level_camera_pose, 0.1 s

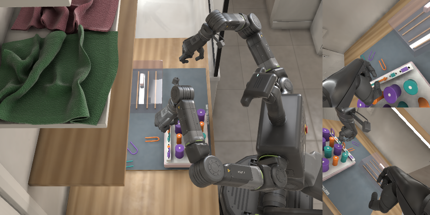R 96 1265 1078, 0 100 0, -96 0 -28, 17, tips 17 24 106, 17 70 108, 6 43 75, -10 40 66, -21 39 60. L -9 1360 803, 25 97 -7, 96 -23 14, 5, tips 18 -33 106, 18 -61 108, 7 -44 72, -10 -41 64, -22 -39 58. Base. Camera 2328, -3 83 55, 100 3 0
R524816519500600500404500472017t500500500i500500500m500500500r500500500l500500500 L498840451525597493596477514005t500500500i500500500m500500500r500500500l500500500 B500500500

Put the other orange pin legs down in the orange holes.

R524816519500600500404500472018t500499500m500500499 L496837451523597491597477498007t500502500i500499500m500500501r500500501
